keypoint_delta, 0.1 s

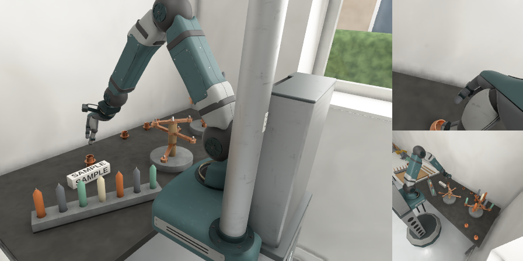R -375 462 921, -27 95 -16, -52 0 86, 25, tips 15 19 124, 15 74 125, 6 43 74. Base. Camera 1342, 3 40 92, 100 -7 0

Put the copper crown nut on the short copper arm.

R486511495532507506517507507t500500500i500500500m500500500 B500500500
